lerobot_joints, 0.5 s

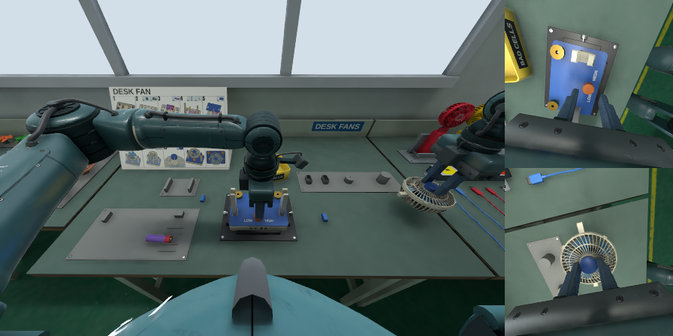R joints 117 80 -114 95 -85 93 -76, 410 -477 123, -1 1 -100, -100 0 1, 31. L joints 93 14 -91 106 93 -89 1, 365 -18 94, 0 0 -100, -100 1 0, 38. Torso joints 295. Base. Head 0 42. Camera 113 -1 450, 74 0 -67, 0 -100 0
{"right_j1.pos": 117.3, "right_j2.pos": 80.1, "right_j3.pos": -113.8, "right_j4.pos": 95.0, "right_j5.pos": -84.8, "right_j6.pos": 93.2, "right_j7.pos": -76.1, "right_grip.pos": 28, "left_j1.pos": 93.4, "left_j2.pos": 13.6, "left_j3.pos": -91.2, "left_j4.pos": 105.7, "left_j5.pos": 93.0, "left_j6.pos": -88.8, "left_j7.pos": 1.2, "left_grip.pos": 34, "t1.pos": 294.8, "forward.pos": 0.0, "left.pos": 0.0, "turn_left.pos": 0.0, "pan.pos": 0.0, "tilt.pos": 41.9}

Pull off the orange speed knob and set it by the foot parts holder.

{"right_j1.pos": 113.4, "right_j2.pos": 80.5, "right_j3.pos": -114.9, "right_j4.pos": 95.1, "right_j5.pos": -86.1, "right_j6.pos": 88.3, "right_j7.pos": -76.3, "right_grip.pos": 18, "left_j1.pos": 93.3, "left_j2.pos": 13.6, "left_j3.pos": -91.3, "left_j4.pos": 105.7, "left_j5.pos": 92.9, "left_j6.pos": -88.8, "left_j7.pos": 1.2, "left_grip.pos": 34, "t1.pos": 295.1, "forward.pos": -0.1, "left.pos": 0.1, "turn_left.pos": 0.0, "pan.pos": -0.1, "tilt.pos": 41.8}
